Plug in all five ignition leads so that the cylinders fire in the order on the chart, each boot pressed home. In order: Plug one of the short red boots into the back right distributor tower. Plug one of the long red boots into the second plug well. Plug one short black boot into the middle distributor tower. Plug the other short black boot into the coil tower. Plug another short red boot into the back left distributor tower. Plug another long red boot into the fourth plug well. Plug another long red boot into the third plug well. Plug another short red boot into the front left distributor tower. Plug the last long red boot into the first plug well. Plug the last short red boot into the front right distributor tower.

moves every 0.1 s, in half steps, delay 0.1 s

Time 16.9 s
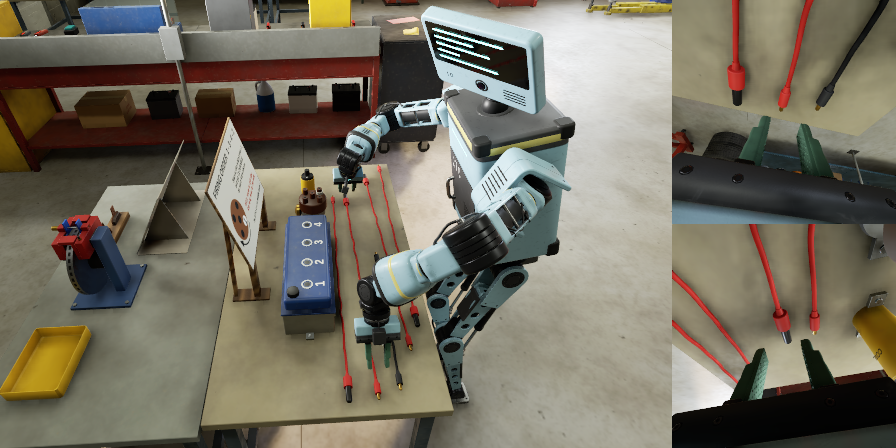C540 R507752601497591542400501493041e551693642 L520752404503591458600499506034e563643401

hold
hold
hold
R500508500 L499508498
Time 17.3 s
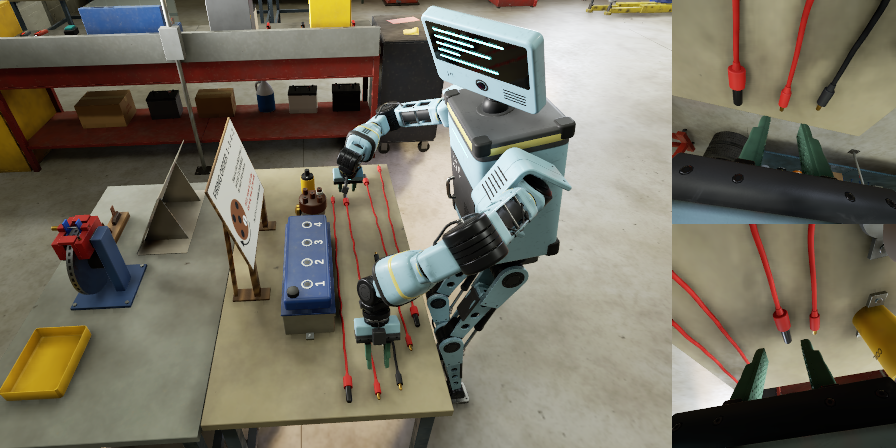C540 R507752601497591542400500493041e551693642 L520752404503591458600500506034e562644401

R501520502 L500520494
R499536504 L499534490
R497546505499500502500 L500544485498498501500
R497554505 L500552485
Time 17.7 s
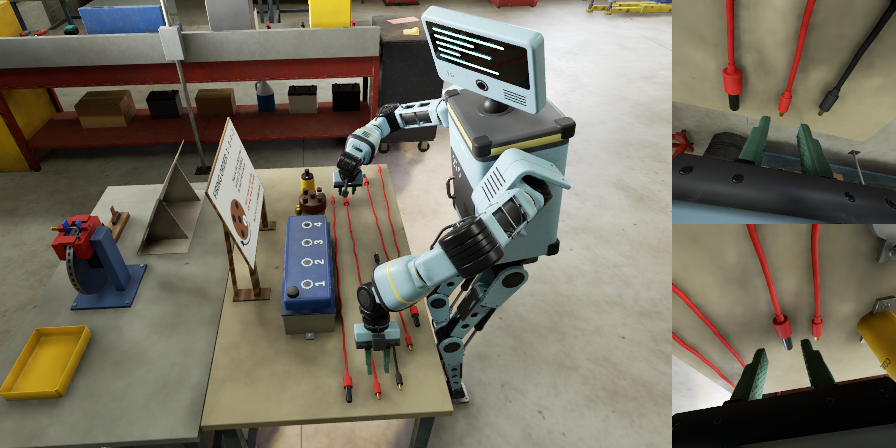C540 R507757601497591542400500493041e552694642 L520757402503591458600500506034e561646402

R498554507 L500554485
R500548508 L499546488
R498536507 L499536490
R499524504 L500522494
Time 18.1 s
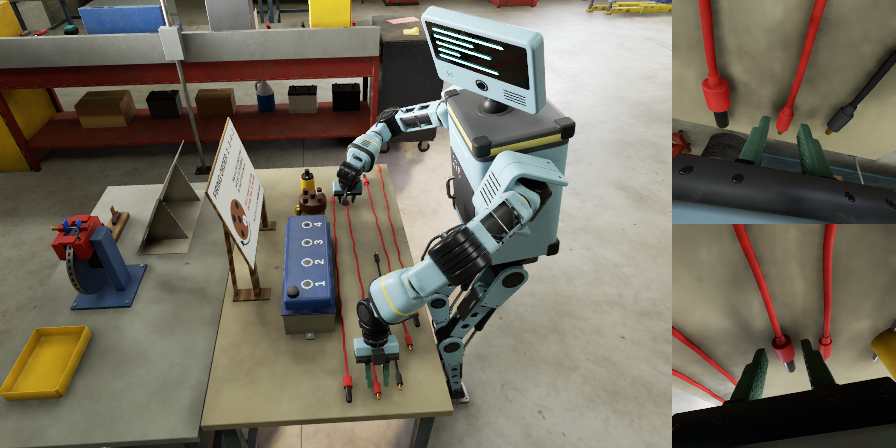C540 R507768603497591542400500493041e553698640 L520768399503590457600500507034e557653403

R501514504 L499514498
hold
L500502500
R500500500
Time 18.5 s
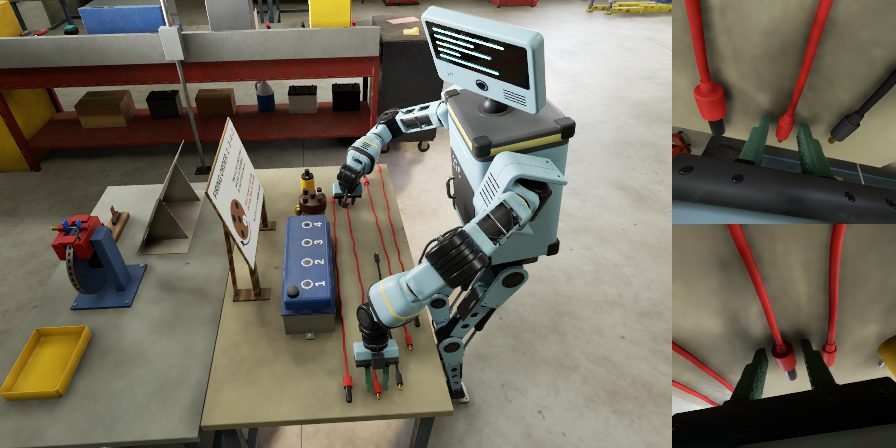C540 R507771603497591542400500493041e553700640 L520771399503590458600500507034e556656404

hold
R500500500500500500460 L502500499500500500466
hold
hold
hold
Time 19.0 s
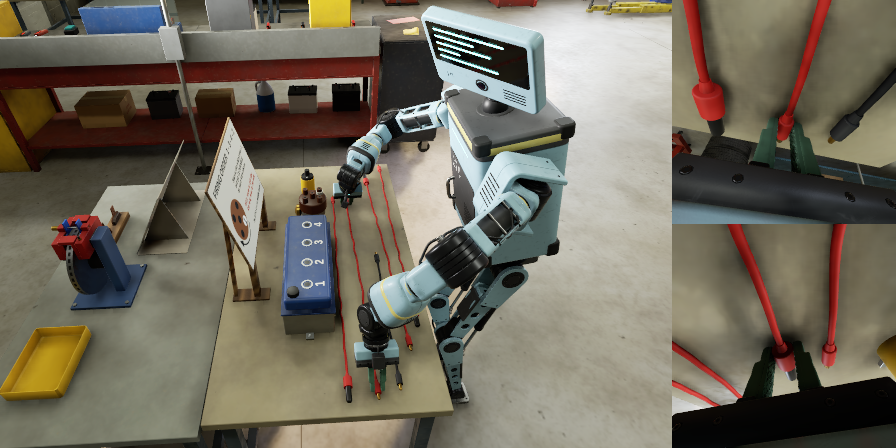C540 R507771603497591542400500493023e553700640 L520771399503590458600500507016e556656404

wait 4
L500498500
R500490500498502501500 L500490500502498501500
R500476500492504502500 L499478502507496504500
R500458500487508506500 L500460506514492507500
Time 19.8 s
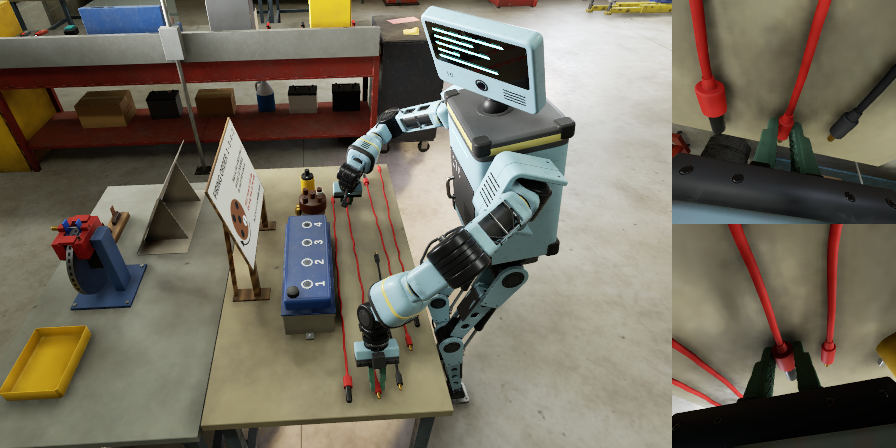C540 R507770603497591541400499494023e554699640 L520769399503591459600501508015e557655403

R500444500481512507500 L501444510519490507500
R501434502475514507500 L500434515523488510500
R500430506469516508500 L499430521528486513500e579476454
R498430509468518511500 L499432525530484512500e583488455
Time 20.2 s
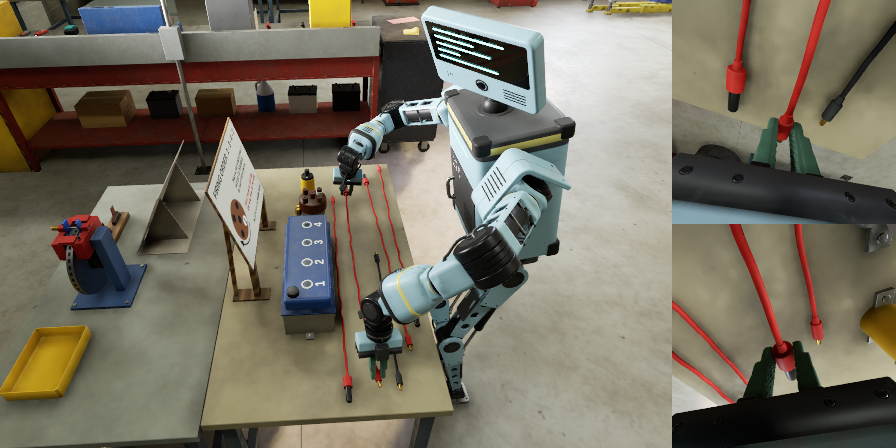C540 R506757604495596526400493504023e557694648 L520756401498596473598506516015e568648396

R496434507468518511500 L496436530530482512500
R496438507467518509500 L496440532530482512500
R494436510468518511500 L494438533531484514500
R497438511468518511500 L496438532531484514500
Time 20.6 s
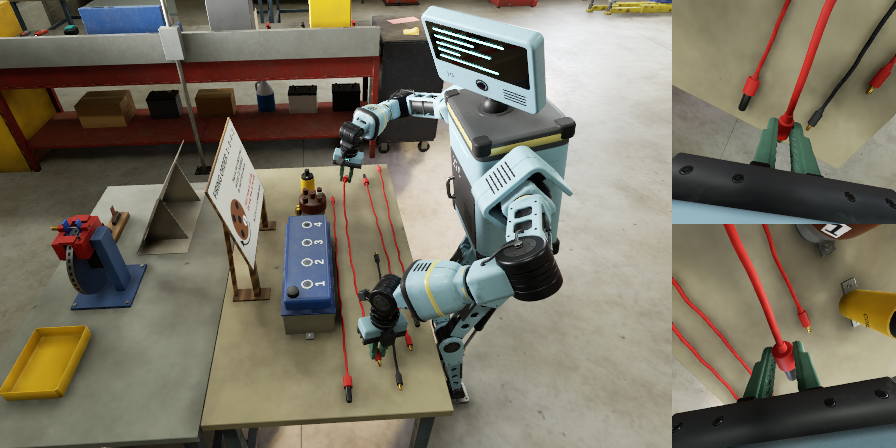C540 R506742606489599503403488520023e566686657 L519742408490599495595511531015e585647388

R496438509468518511500 L497438534531484514500
R494438508468518511500 L496440538531484514500
R491440506468518511500 L493442543531484514500
R486442504468518511500 L491444552530484512500
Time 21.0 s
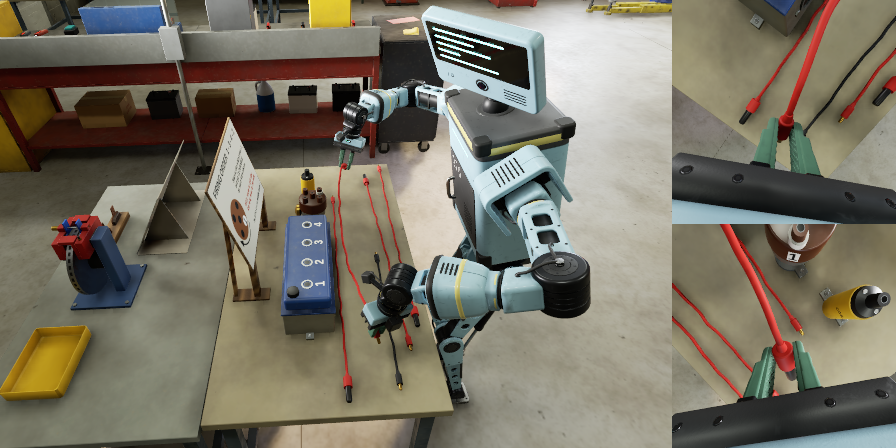C540 R505729608479596481407487536023e576679665 L519728415478596516589512545015e599653383

R482444503468518511500 L489444559530484512500
R480446501468518511500 L488444563531484514500
R479446499468518511500 L487446568533482514500
R481446497468518511500 L488446570533482514500
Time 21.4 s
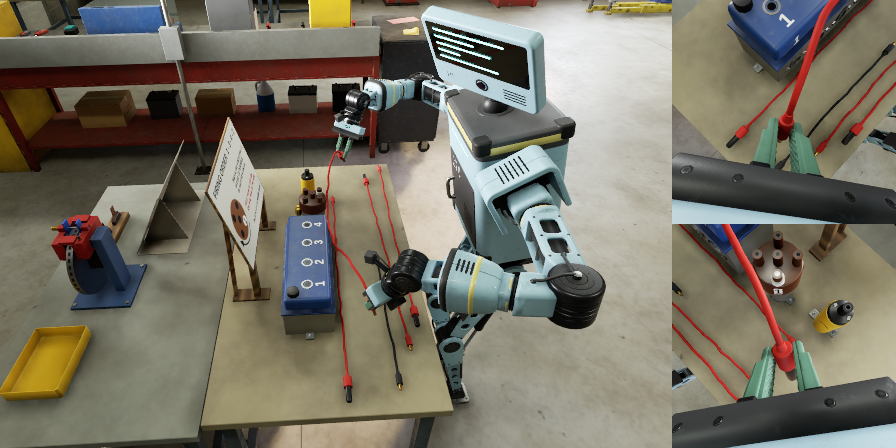C540 R501716608468587463414491551023e584674669 L517716428466588534581509558015e606659381

R479446498468516511500 L489448567531484514500
R481452499472514510500 L490454561526486514500
R485460498475514509500 L491460550523488510500
R489470499481510507500 L493470537517492508500
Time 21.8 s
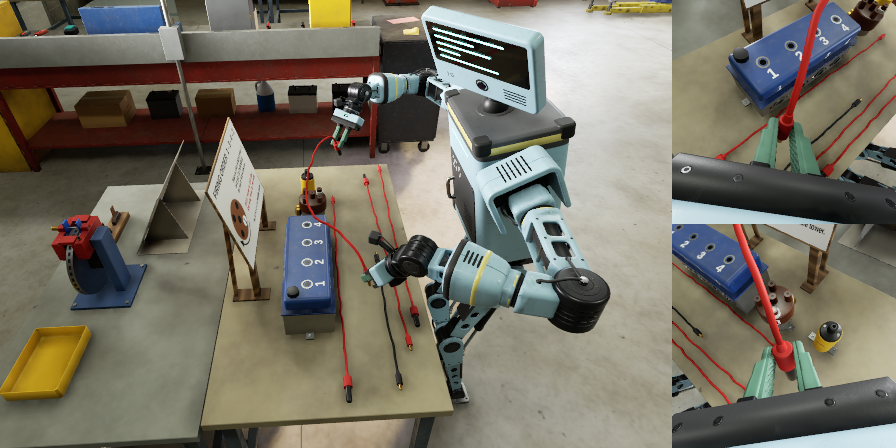C540 R497705608457575449421497562023e589671671 L514705442453575547573503568015e609662381

R494482500489506505500 L496480524512496505500
R496492501 L497490511
R498496499498500501500 L499498502502498501500
hold
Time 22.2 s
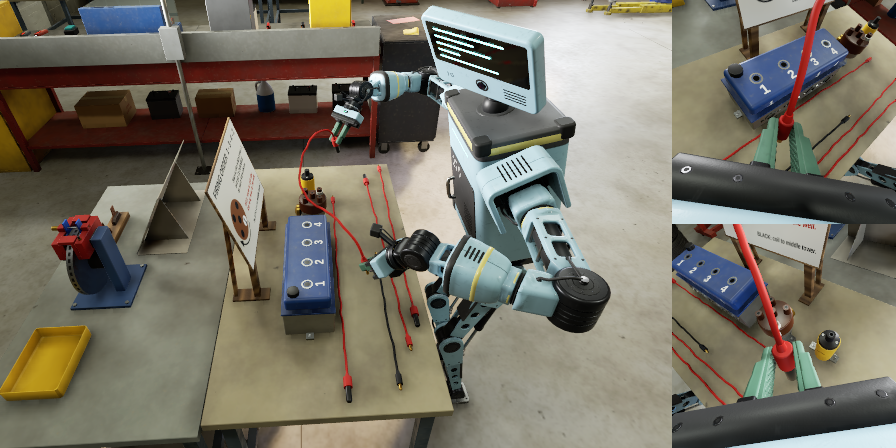C540 R495702608453570446424500565023e591669671 L513701447449570551571500571015e609662381

hold
hold
hold
hold
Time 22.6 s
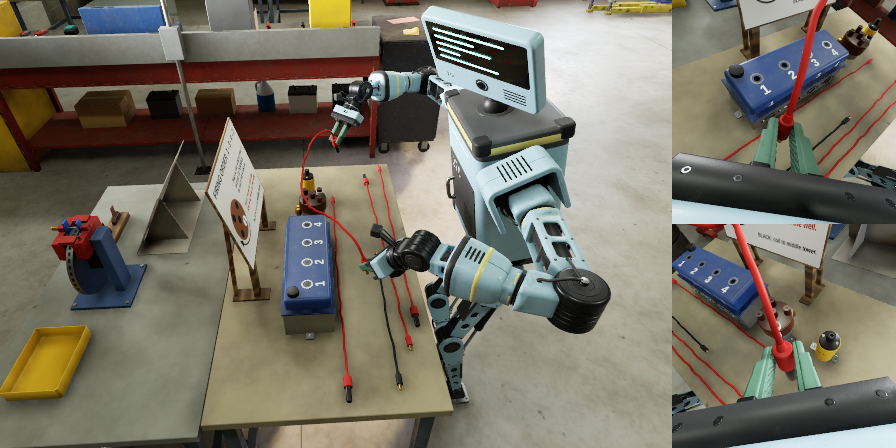C540 R495702607453569445424500565023e591669671 L513702447449569551570500571015e609663381

hold
hold
hold
hold
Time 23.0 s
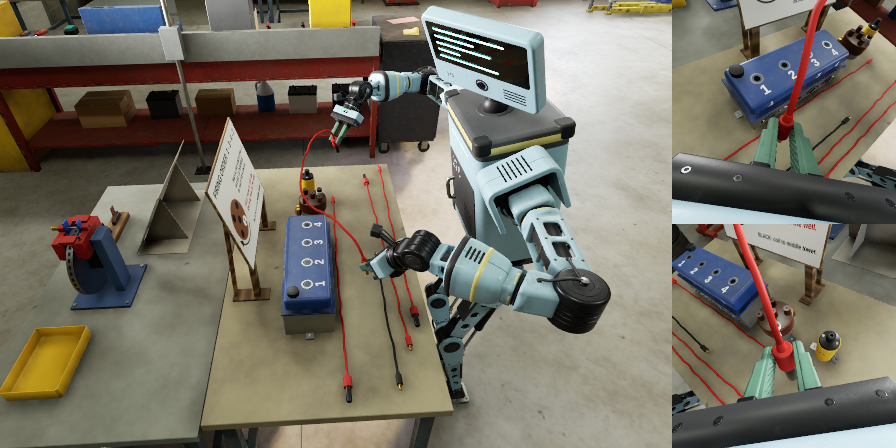C540 R495702607453569445424500565023e591669671 L513702447449570550570500571015e609662381

hold
hold
hold
hold
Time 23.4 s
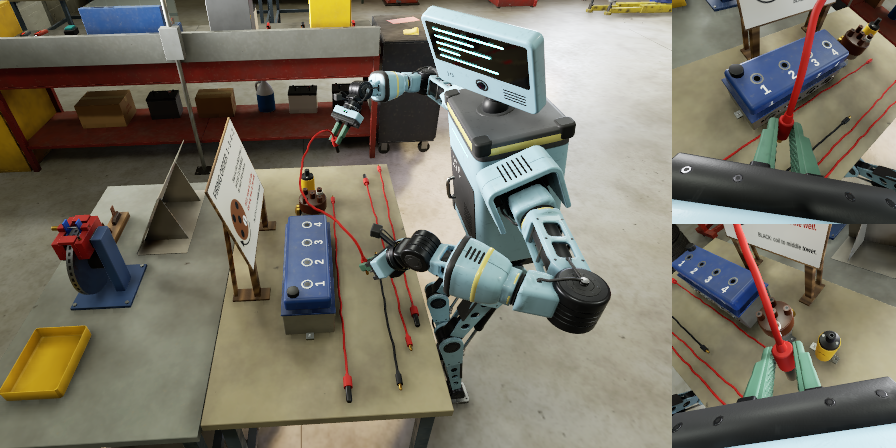C540 R495702607453569445424500565023e591669671 L513702447449570550570500571015e609662381

hold
hold
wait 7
L501502498
L500502494500498500500
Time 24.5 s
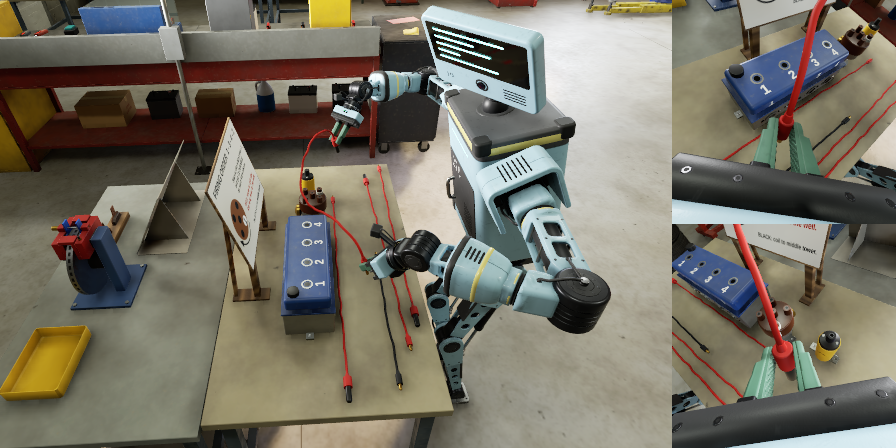C540 R495702607453569445424500565023e591669671 L513702447449570550570500571015e609662381

L498502492500496500500
L498502494500494500500
L500504494500494500500
L500506492501494502500e507520502
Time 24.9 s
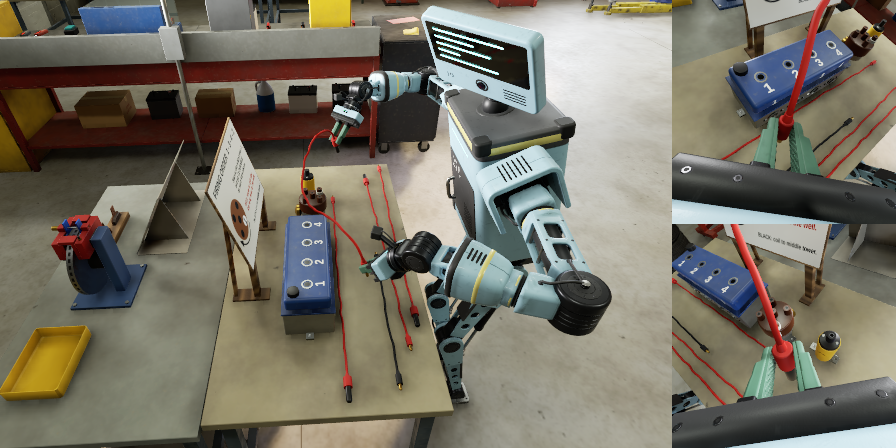C540 R495702607453569445424500565023e591669671 L513702445447570549568500573015e610664381

L498508492501494502500e507524502
L497508497500494500500e499524504
L496506499500492500500e497520503
R500500500 L494506502500494500500e498512501
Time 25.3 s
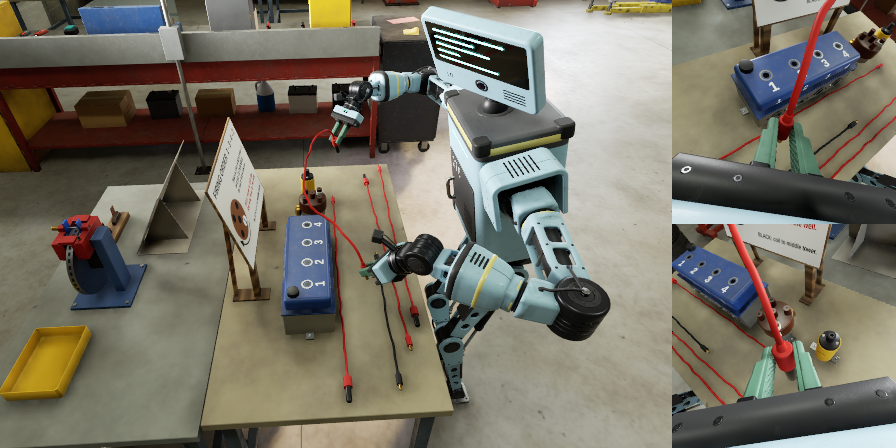C540 R495702607453569445424500565023e591669671 L513704444444569546564500577015e611669381

L495510505500496500500e494514502
L494506508500496500500e492518502
L494506510500496500500e492526502
L493506514e487536506
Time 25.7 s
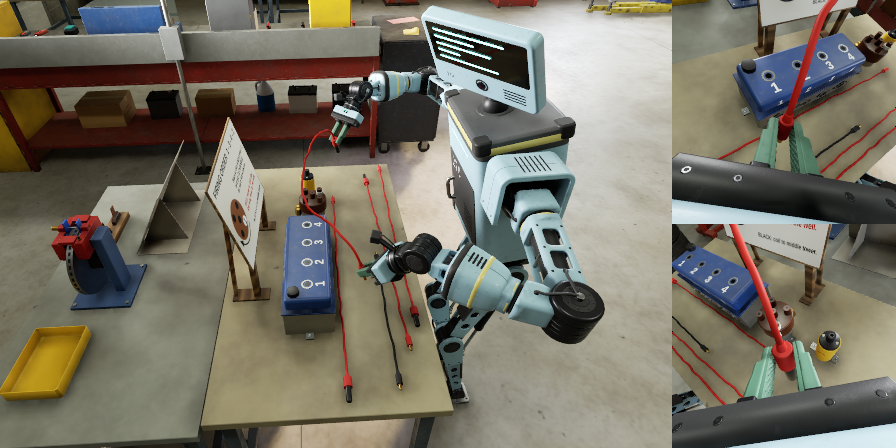C540 R495702607453569445424500565023e591669671 L512705445443569544561501579015e610672381

L491508519502498499500e481540507
L488500524e477536508
L488508530e472536510
L485502535501502502500e466530511
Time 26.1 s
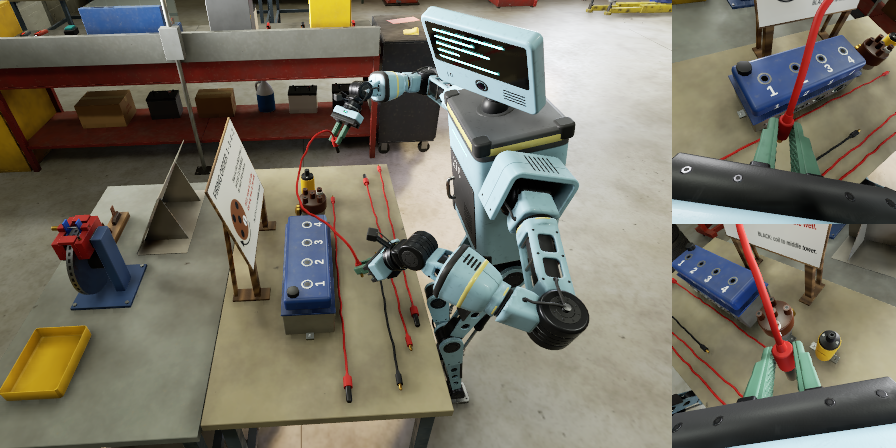C540 R495702607453569445424500565023e591669671 L509707450442569544560500580015e604682383

L486500539e462524512
L487500543500502500500e460518513
L485494545501504502500e458512513
L485494545501506502500e458508513
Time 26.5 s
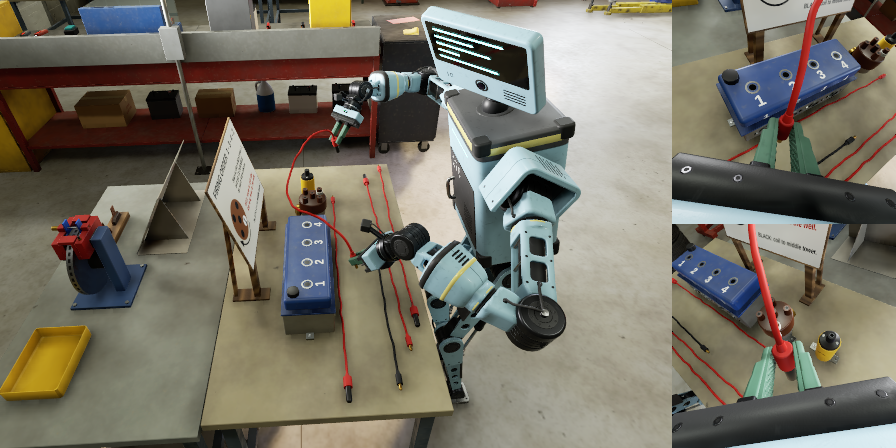C540 R495701607453569445424500565023e591669671 L506707458442569545561500579015e597686386

L487496545500506500500e456506514
L489490544500506500500e458500513
L491492544502506499500e460496513
L490490540e462492512
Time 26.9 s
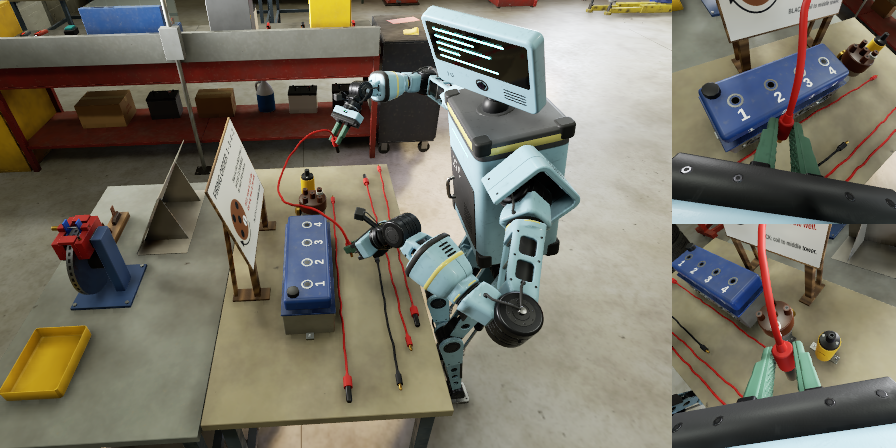C540 R495702607453569445424500565023e591669671 L504705468445568547565500576015e588687389

L492490538501504502500e464490512
L493490535501506502500e468488511
L494492533500506500500e472488510
L495492528500504500500e475488509
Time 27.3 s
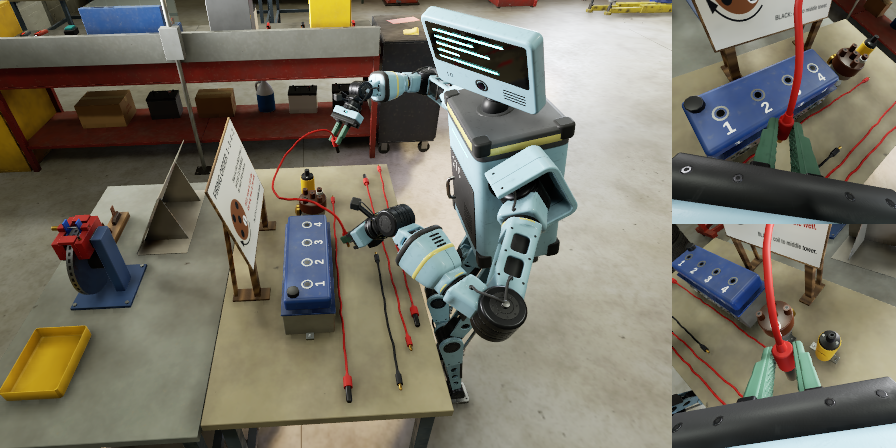C540 R495702607453569445424500565023e591670671 L502703476446568549567500574015e580685391

L498492523e481488507
L498496517500502500500e485490504
L497494513e488492503
L498498509502502499500e492496502
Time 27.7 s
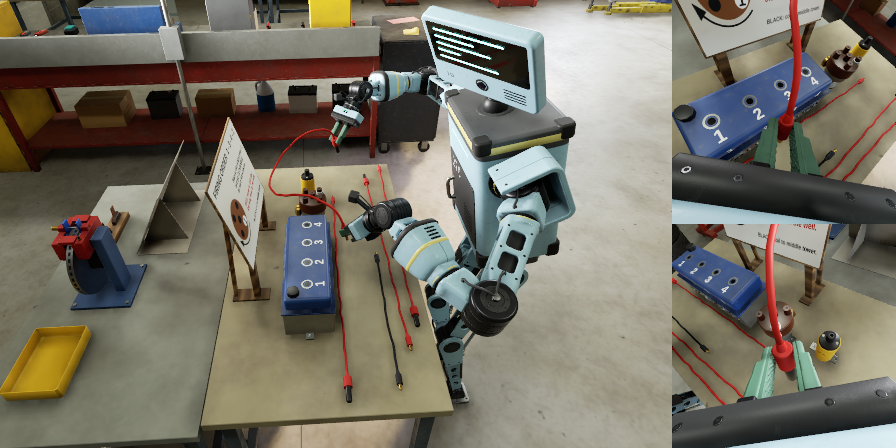C540 R495702607453569445424500565023e591669671 L501702481447568550569500573015e575682393

L497496505
L499500502
hold
hold
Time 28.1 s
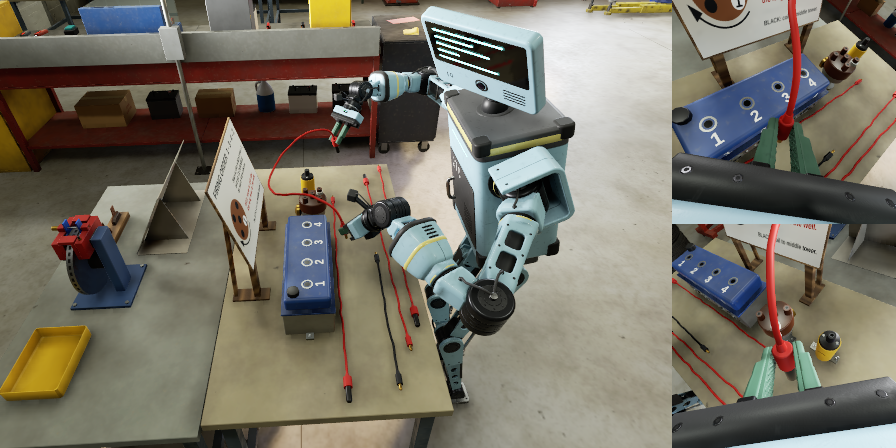C540 R495702607453569445424500565023e591669671 L501702482447568551569499572015e574682393

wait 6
R499498504 L499500513
R497494511501502502500 L498500530
R492490523 L494500553501500502500
R489486530498504501500 L493500572
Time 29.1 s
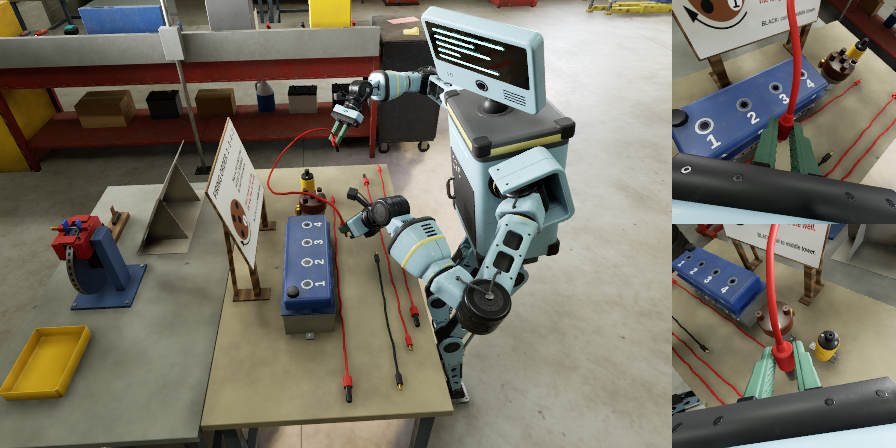C540 R495701608453569446424500565023e591669671 L500702485447568551569499572015e571683395

R487482537498504501500 L490500592501498502500
R484480542498504501500 L489498605e423520577
R483478544498504501500 L489498611501500502500e426516586
R483478544499504502500 L489498611501500504500e432516591
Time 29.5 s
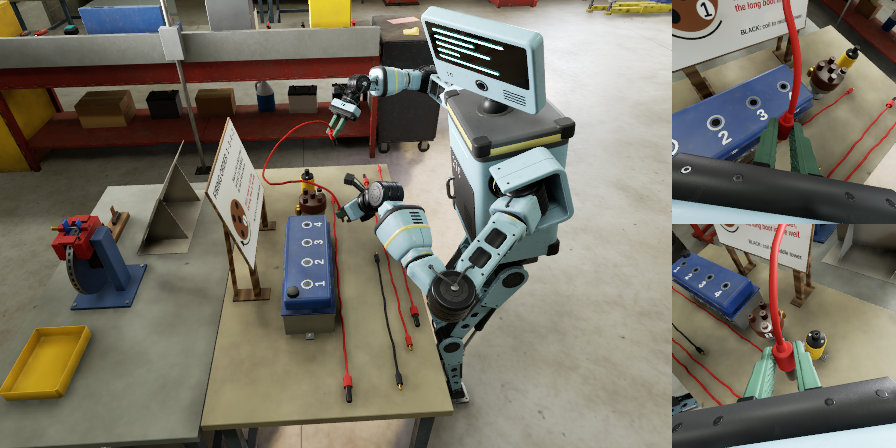C540 R492698616451569446426500567023e592668672 L498702504446567551569500573015e557688408

R485480543499504502500 L491500610e439514595
R485478543499504502500 L491502610502498501500e446510600
R485476543501506502500 L489498611503498503500
R484480542 L486502608
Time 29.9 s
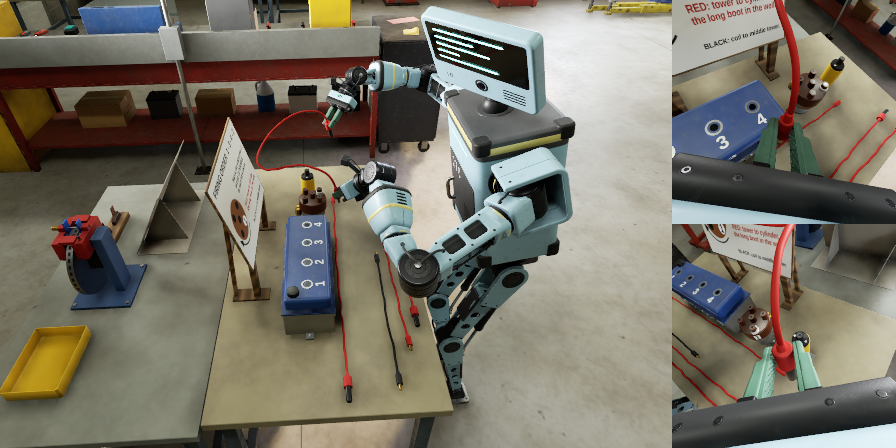C540 R489693626449567447428500569023e592667672 L496702528445566551568500573015e543691429

R487478537499504502500 L478508601504502505500
R489476528 L468512596508504508500
R493474519499502502500 L455522587511508511500
R496474509 L443530580514512513500
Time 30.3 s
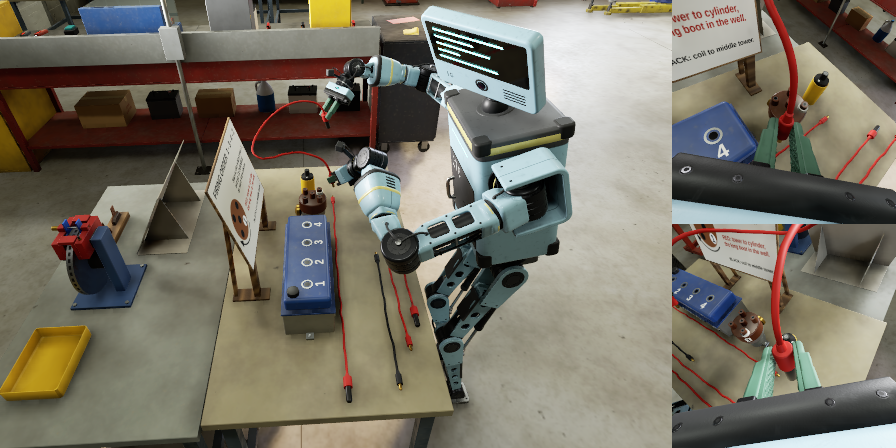C540 R486688634446566448430500572023e590668671 L491703551444563554569500572015e537693450

R497472505499500502500 L433538574516516514500
R500474500497500503500 L430540569517516516500
R502476499 L434546562516514514500e503510551
R502478501 L442548553514510513500
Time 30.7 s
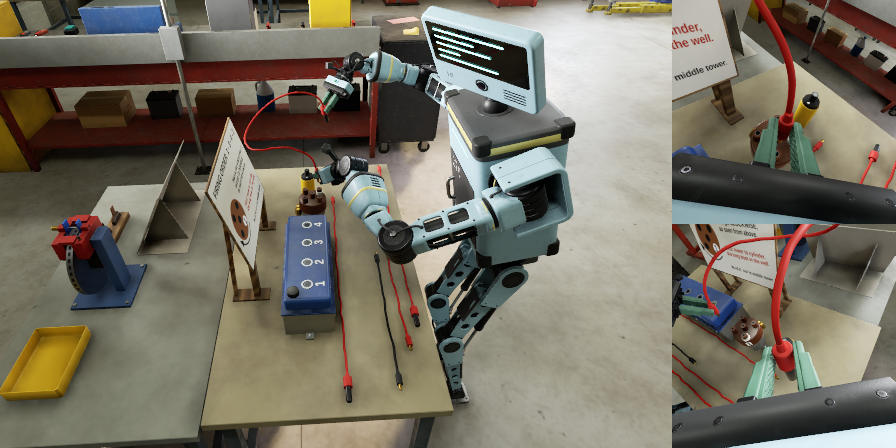C540 R485682635445565447430500572023e590667671 L477711568444551566576500565015e537697463

R502484499 L453544542508506508500
R502490499 L467540532504504505500
R502494499 L478528518
R502496499 L486520510
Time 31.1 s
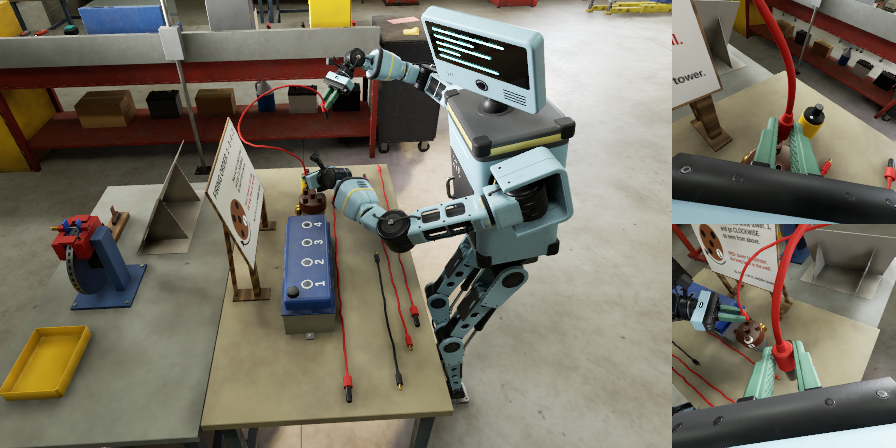C540 R486679635445565447431500572023e589667671 L467721579446543572580500560015e538697474

hold
L498502501
hold
hold
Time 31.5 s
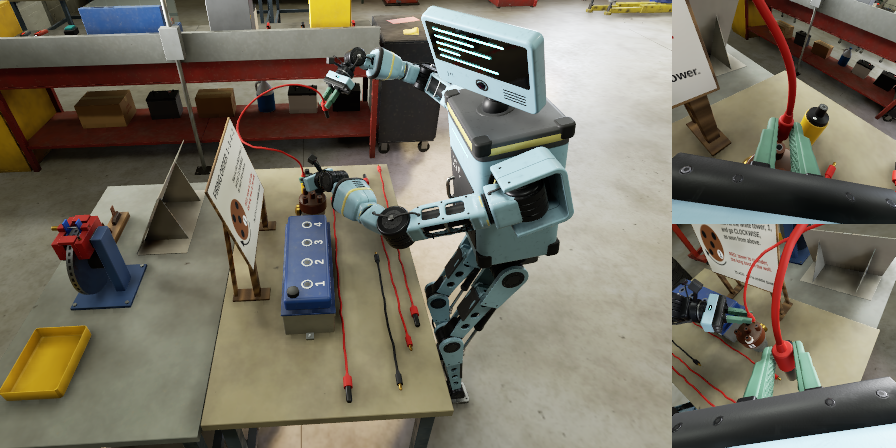C540 R486678635445564447431500572023e589667671 L465723580445543572580501560015e539697477

hold
L499500498
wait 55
L500504500
L502508501502500501500
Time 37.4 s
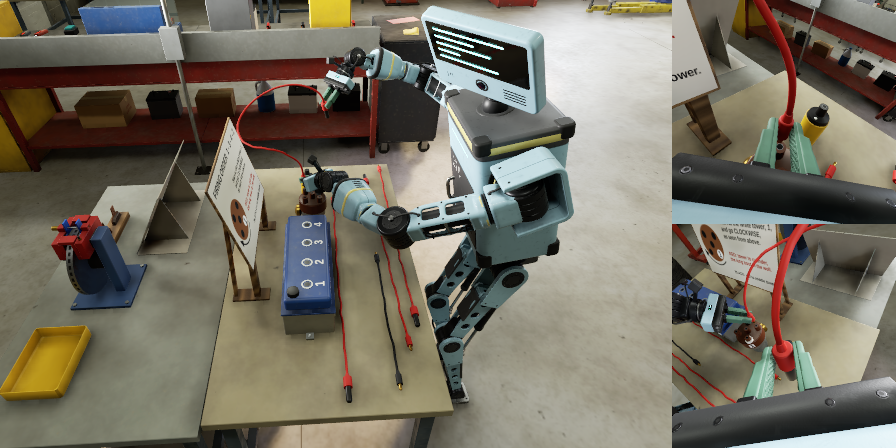C540 R486678635445565447431500572023e589667671 L465723580445543572580501560015e539697477

L502512501505500503500
L502512501505500503500
L502514499
L502514499
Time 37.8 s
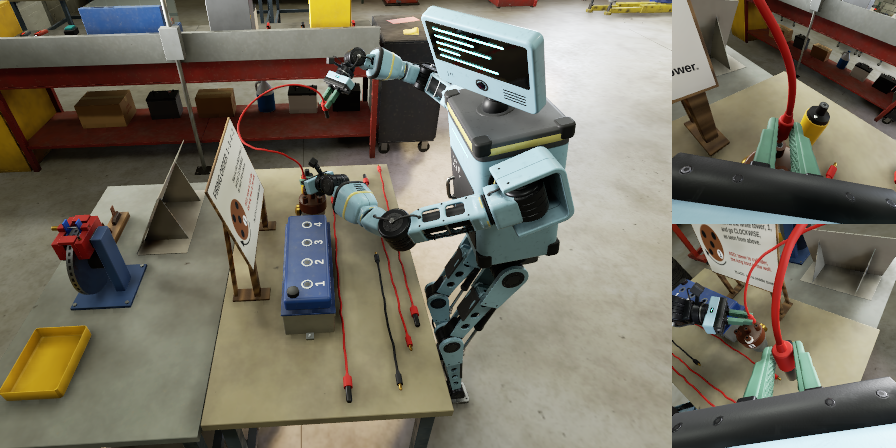C540 R486678635445565447431500572023e589667671 L465726580445540573580500560015e540699477

L502514501
L501512502
L500510500
L499508498
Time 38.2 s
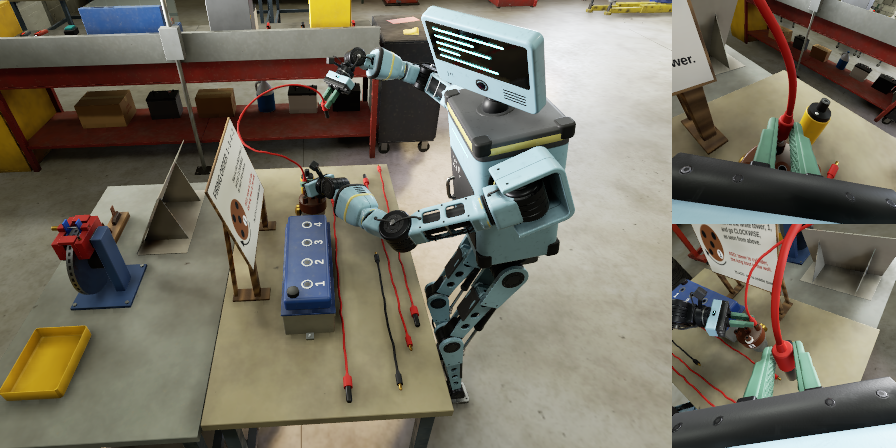C540 R486678635445565447431500572023e589667671 L466728580445540573580500560015e540701477

hold
hold
hold
hold
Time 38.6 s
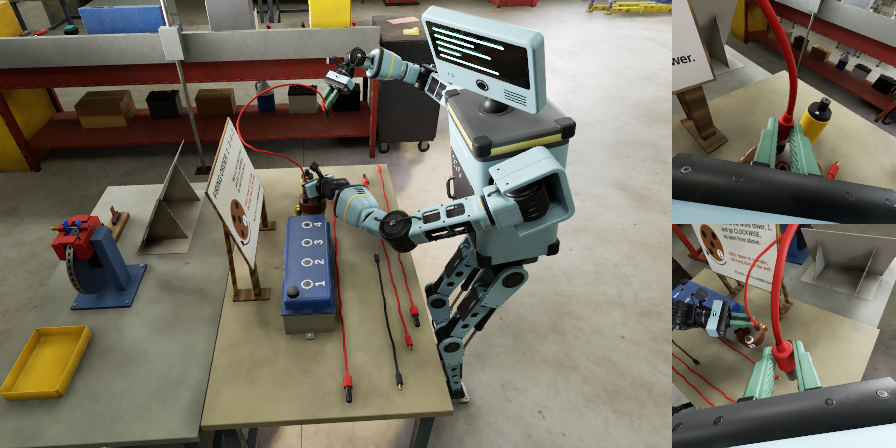C540 R486678635445565447431500572023e589667671 L466729580445539574580500560015e541701477

L499508498
L499512498
L499518498
L500518500
L500520500
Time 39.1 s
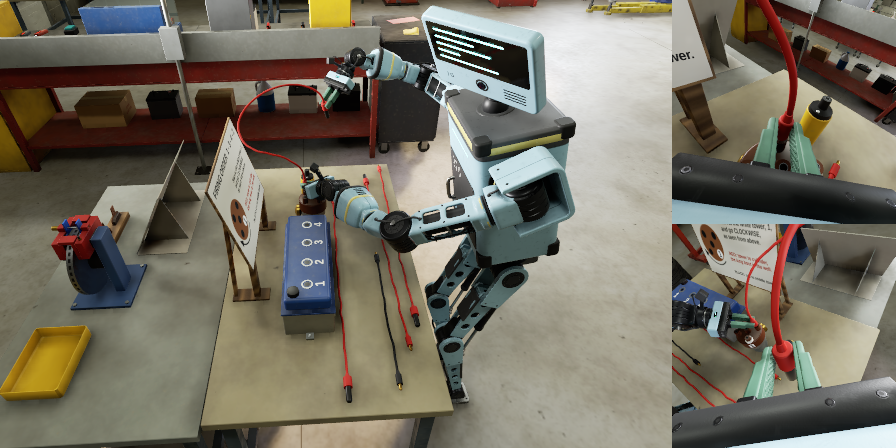C540 R486678635445565447431500572023e589667671 L466730580445539574580500560015e541702478

L499524498
L499528498
L498528499
L499522498497498497500
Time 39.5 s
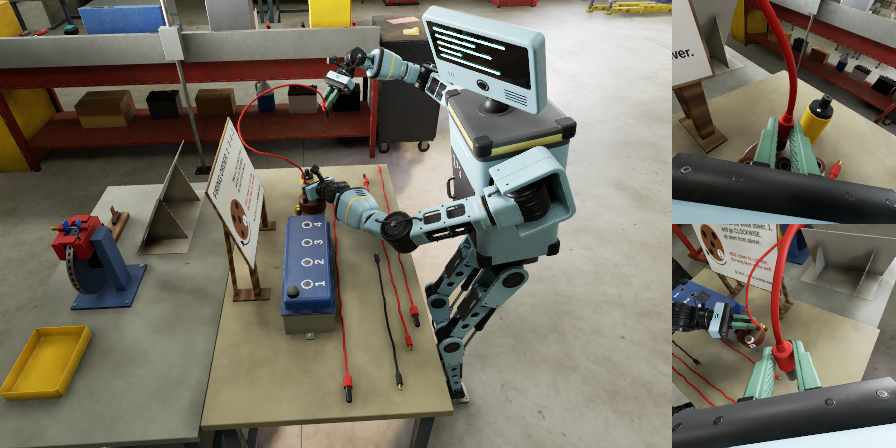C540 R486678635445565447431500572023e589667671 L466731580444538574580501560016e542702478

L499520498
L499514498
L499506498
L499502498
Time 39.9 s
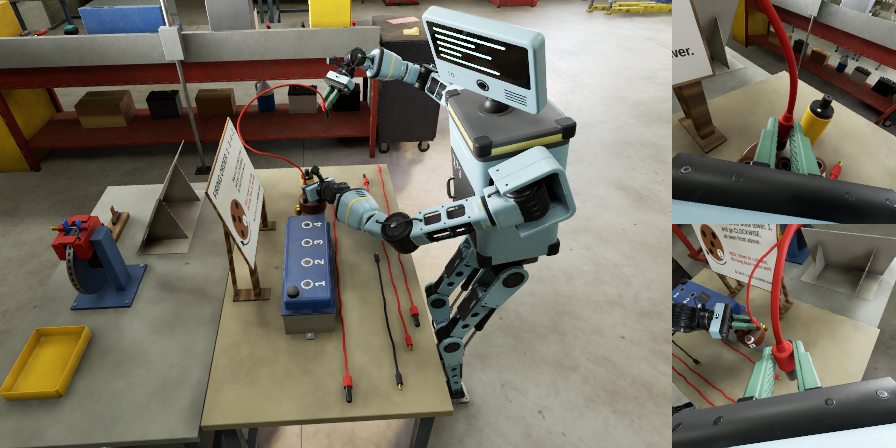C540 R486679635445565447431500572023e589667671 L466732580444537574580500560015e542703478

L499500498
L499498498
hold
R500500500
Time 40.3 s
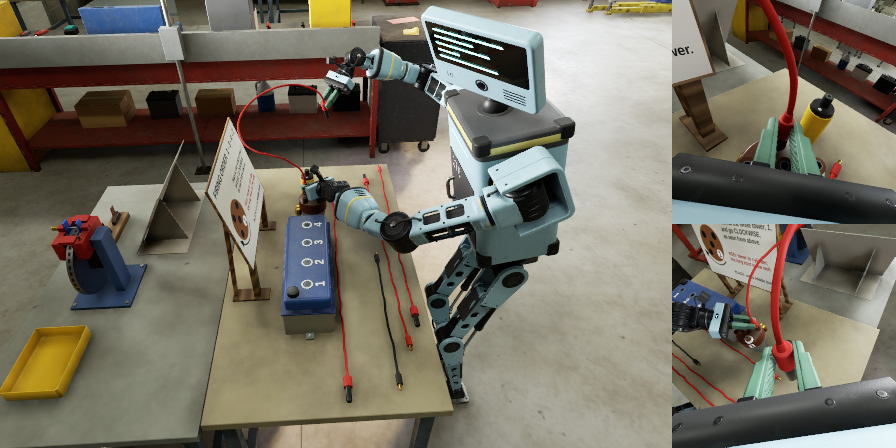C540 R486678635445564447431500572023e589667671 L466732580444539573580500560015e542703478

hold
L499498498500500500510
hold
hold
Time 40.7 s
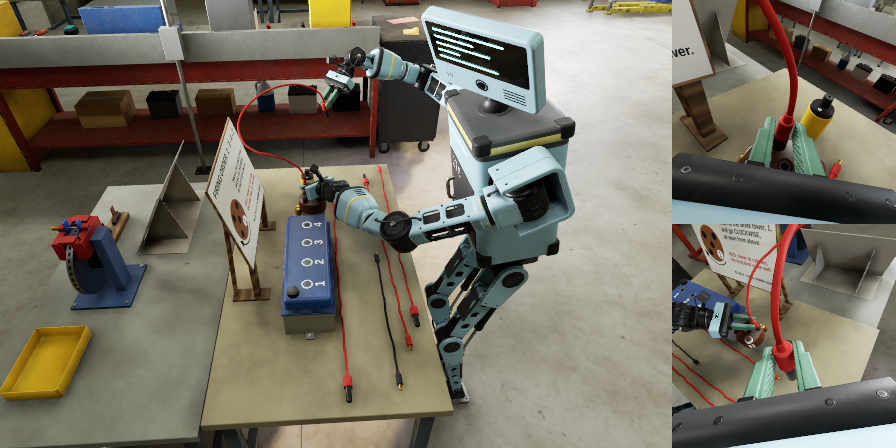C540 R486678635445564447430500572023e589667671 L465731580444539573580500560026e541702478

hold
hold
hold
R501500498 L502500499
R501500487 L507498494
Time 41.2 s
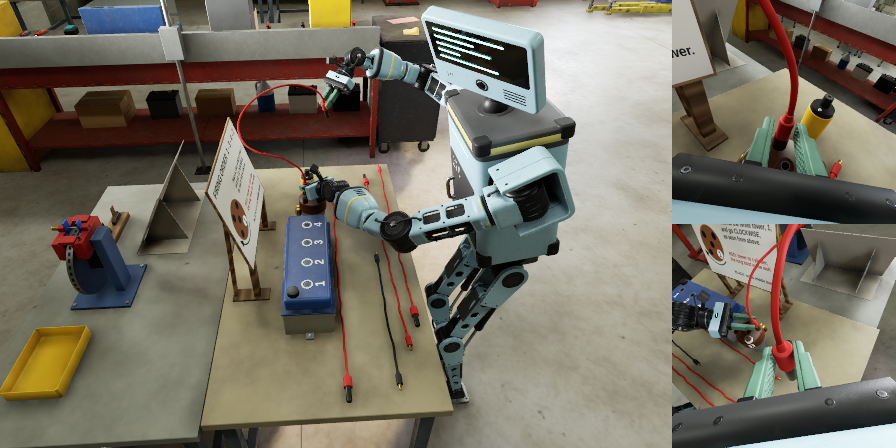C540 R486678635445564447430500572023e589667671 L466731580444540573580500560025e541702478

R500500471498500501500 L513494486
R502500446 L521484471e497508457
R505500426 L529474461497500497500e496504441
R505498405499500502500 L540462450492502494500
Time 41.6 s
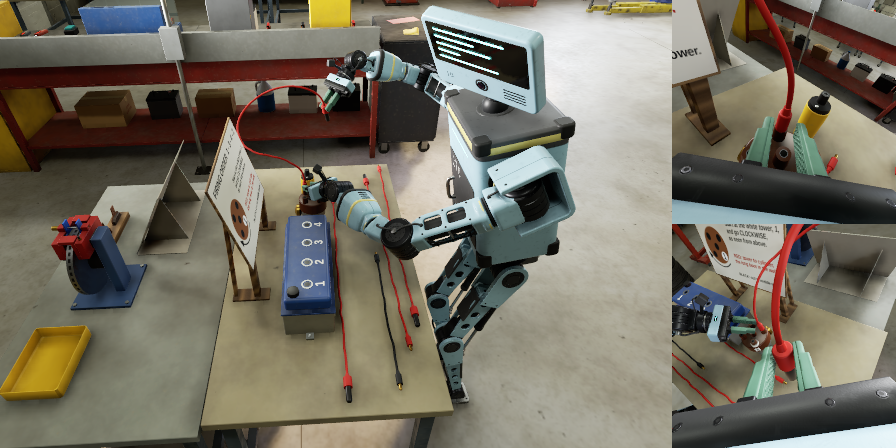C540 R486678624445564447431500572023e588667671 L470728574445541573579500561025e541704469

R506500393e475506492 L549452445487502491500
R507498388499498502500 L557442441482502486500
R506498386 L560438440477504483500
R506502386498498501500 L559442436474504482500
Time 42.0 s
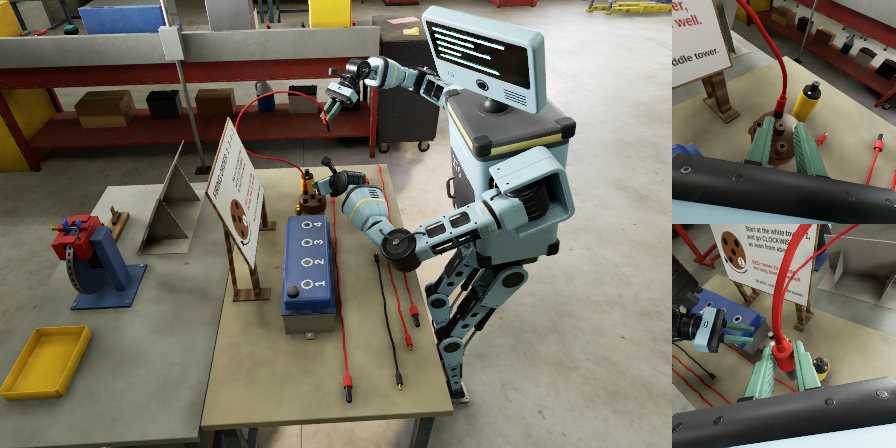C540 R488678604444563446430500572023e584669669 L480717563449552568580500560025e540701458

R505500389 L558446430472504481500
R503502389497498503500 L557460420471504479500
R497502389e429516459 L555474413471504479500
R489504389497496503500 L551488405472504481500e502454439
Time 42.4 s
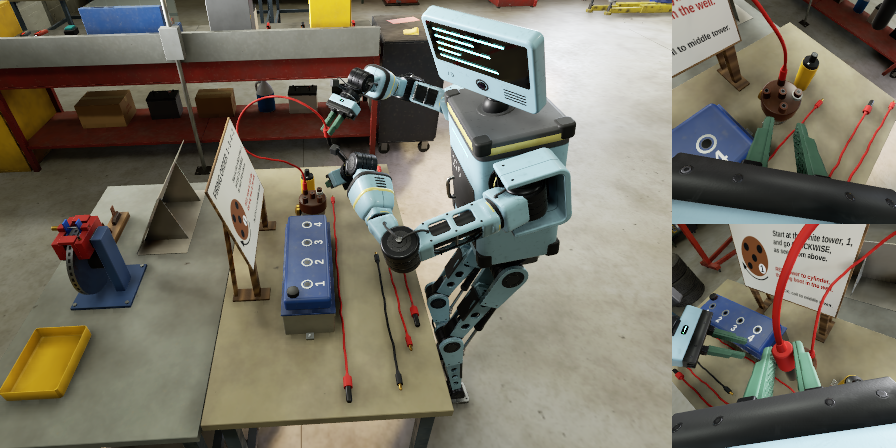C540 R489678579443561445430500571023e570674663 L493707547459571557582501558025e537689446

R483504391497496503500 L547498400472504481500
R477506392497494503500 L544508397471504479500
R473508391495494505500 L543518397473504478500
R471508394495494505500 L536524397476504482500
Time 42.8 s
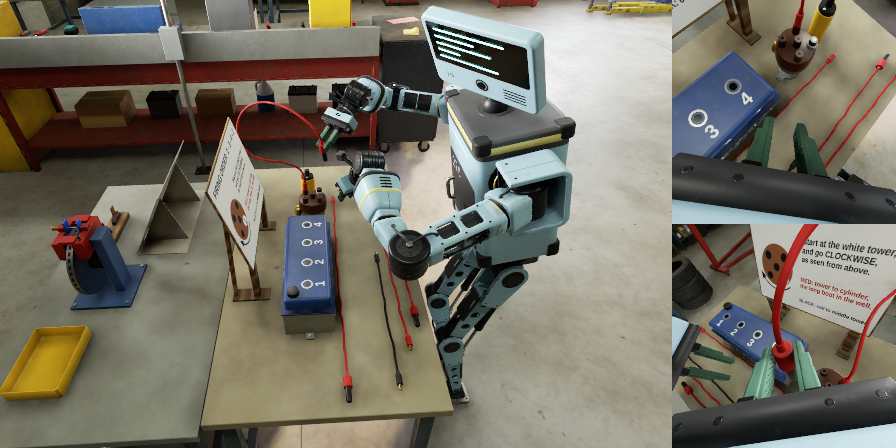C540 R484679555444558441427500569023e553678650 L503707525471586542583501556025e539681433

R473508393495494505500 L532530396479504485500
R473508391495494505500 L529536395482504488500
R473508391495494504500e451506418 L527538395487504491500
R471506394495494505500 L526538398488506493500
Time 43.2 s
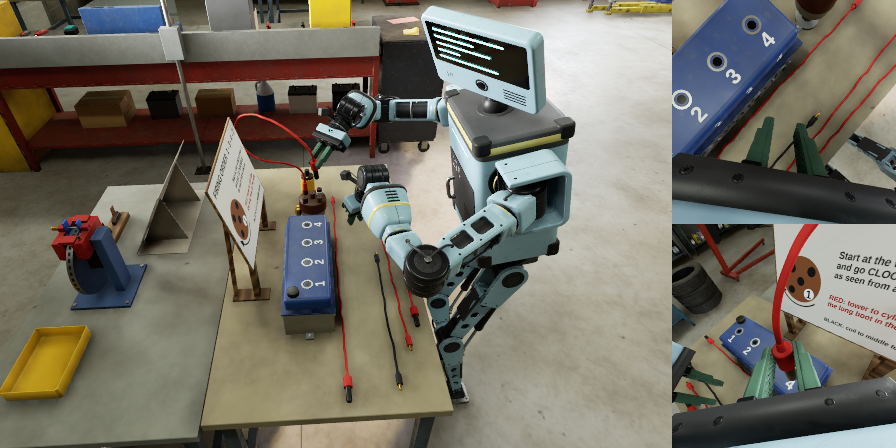C540 R478681531445554436424501565023e540682633 L510714503480593530585501553025e546680418

R471506394495494505500 L526538398484508494500
R474510395495494505500 L528538397479512493500
R472510396495494505500 L528540397477516492500
R469520403495494505500 L526540396475518492500e547486458
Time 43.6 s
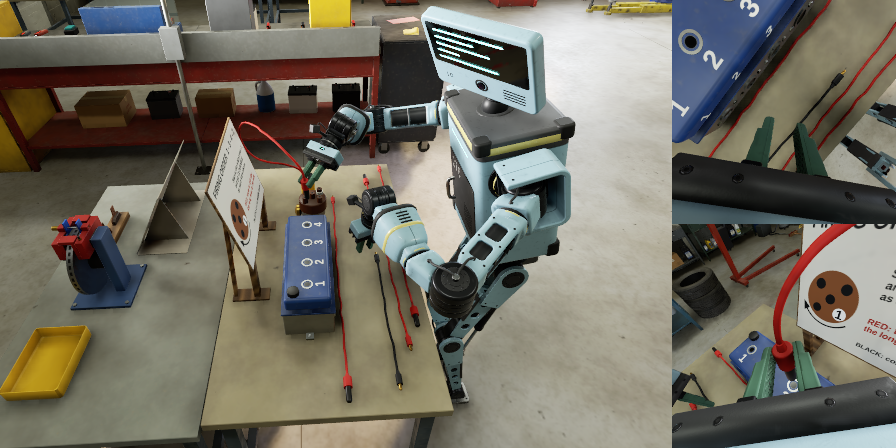C540 R472683508447550432421501562023e532683614 L516723480487597519588503547025e558680404

R468532411493492506500 L526538396475518492500e546484463
R469550423491492506500 L526536398473516491500
R471564438491492506500 L526538398473516491500
R476578457493492506500 L526538398473518493500
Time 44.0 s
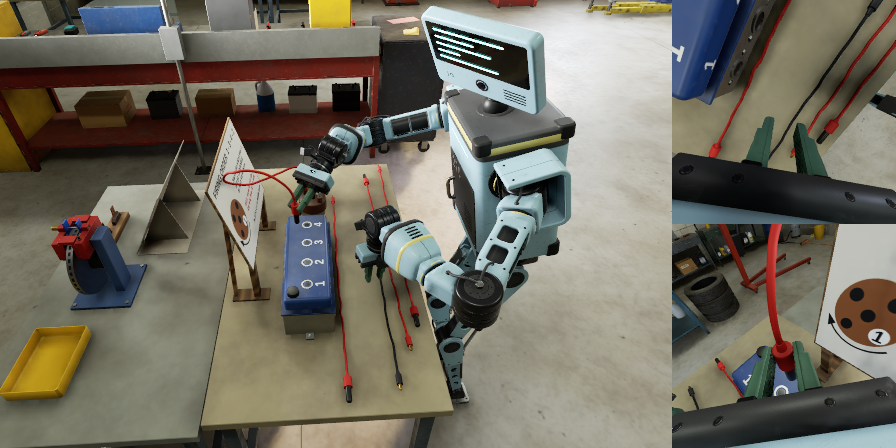C540 R466691489449545426418501557023e529686596 L522731457494600501594505534025e569677395

R484584473495494505500 L527538395473518493500
R499580490 L526538398473518493500
R514572498 L526538398473516491500
R521558502e513530509 L527542400473516491500
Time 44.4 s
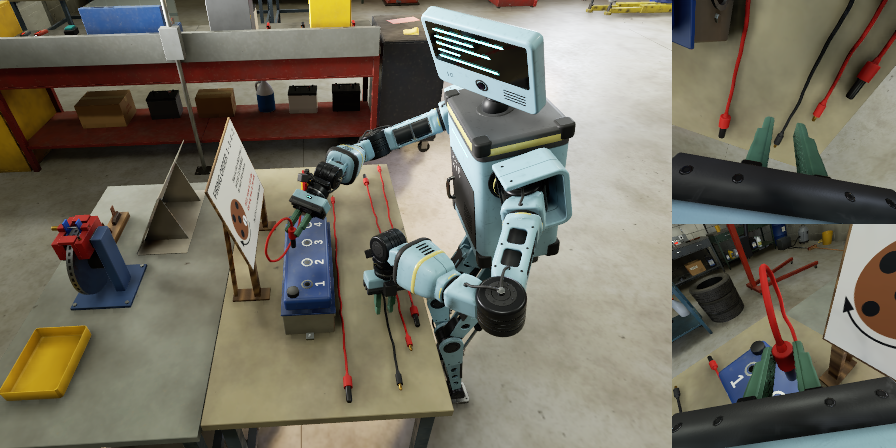C540 R464708483451541423416500554023e532694590 L528740434499598481598505519025e579676389

R523540502 L526546404475518492500
R521522501 L524546415478516494500
R518512499 L520542430480512495500
L514530451484508496500
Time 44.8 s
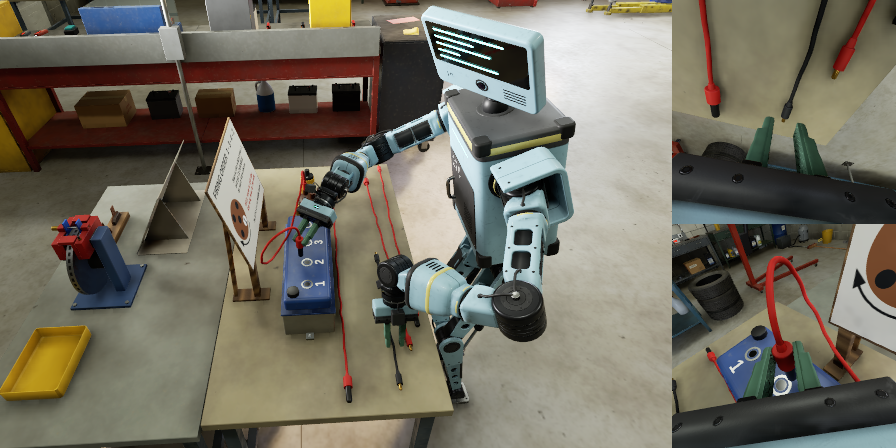C540 R469716483450541424416500554023e535701592 L534750413501593462600501506025e588677386

R502502501 L511520470491506498500
L505510486496504499500
hold
hold
